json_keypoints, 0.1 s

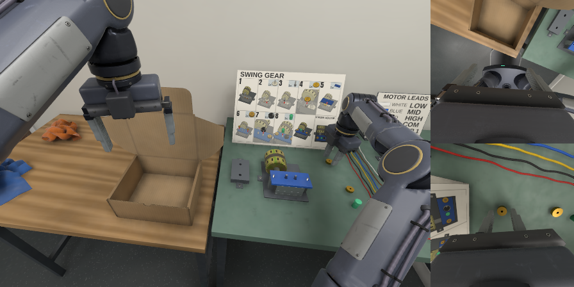R 494 -539 30, 0 0 -100, -100 -1 0, 37. L 369 77 300, 0 0 -100, 0 -100 0, 110. Base. Camera 56 -16 535, 76 -14 -64, -18 -98 0
{"right": {"points": [494.1, -538.5, 149.7, 522.8, -538.6, 29.8, 465.8, -539.1, 29.7]}, "left": {"points": [369.4, 76.8, 420.0, 369.3, 11.9, 299.9, 369.3, 141.9, 300.0]}, "base": [0.0, 0.0, 0.000]}

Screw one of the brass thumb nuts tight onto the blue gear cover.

{"right": {"points": [494.5, -539.5, 141.4, 522.9, -542.0, 21.4, 466.0, -537.2, 21.5]}, "left": {"points": [369.3, 76.9, 420.0, 369.2, 11.9, 300.0, 369.2, 141.9, 300.0]}, "base": [-0.1, 0.1, 0.000]}
